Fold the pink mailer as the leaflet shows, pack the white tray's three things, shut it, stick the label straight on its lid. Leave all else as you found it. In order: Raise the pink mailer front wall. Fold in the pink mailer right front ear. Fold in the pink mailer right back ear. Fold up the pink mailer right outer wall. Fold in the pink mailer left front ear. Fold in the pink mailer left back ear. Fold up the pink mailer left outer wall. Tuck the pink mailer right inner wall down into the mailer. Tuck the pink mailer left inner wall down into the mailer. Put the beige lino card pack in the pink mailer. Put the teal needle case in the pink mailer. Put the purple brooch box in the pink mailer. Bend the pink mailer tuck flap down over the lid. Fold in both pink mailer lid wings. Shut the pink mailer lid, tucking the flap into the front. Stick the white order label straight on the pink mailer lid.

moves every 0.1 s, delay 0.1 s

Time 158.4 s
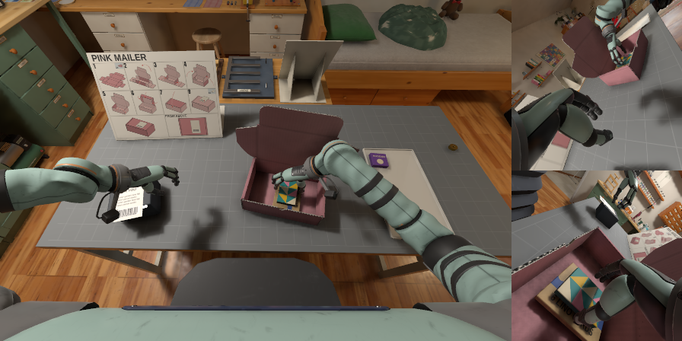C557 R529640328500600501403500523062t513504605i518577606m504580606e600606271 L443624318514598511425518437030t513482605i518440605m504440605e370548259 E500555

R507452498i500502499e514481515
R513459495m500501500e516482508
R523471493499502500500e521484497
R534482491499506500500
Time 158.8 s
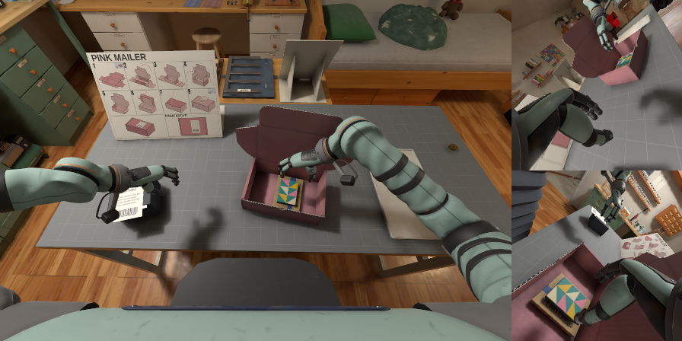C557 R533624327500600501403500523067t513500605i518579605m504580606e605599274 L443624318514598511425518437030t513482605i518440605m504440605e370548259 E500555

R544492487500511500500
R554500484500517500500e532492454
R561505483499522500500e529492444
R562507482499525500500e524490440
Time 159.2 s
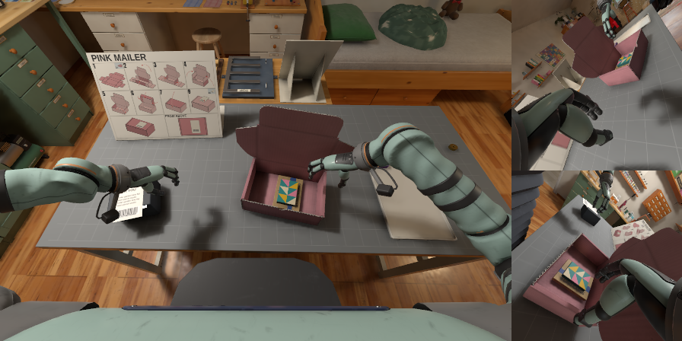C557 R553622321500600501410500543067t513500605i518579605m504580606e618594261 L443624318514598511425518437030t513482605i518440605m504440605e370548259 E500555

R561507485500527500500e518489443
R557506490500527499500e511491452
R551505500500526499500e504494468
R545503514500524499500e500499486
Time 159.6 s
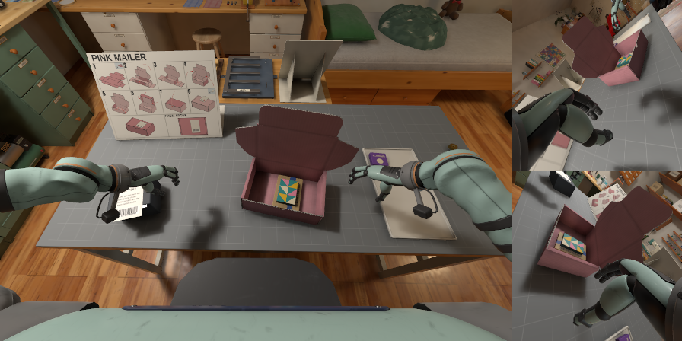C557 R579624316499600500434499575067t513500605i518579605m504580606e626590237 L443624318513598511425518437030t513482605i518440605m504440605e370548260 E500555

R540503528500525499500
R536502542500528499500
R535501551500529499500
R533500554501528499500e489510541
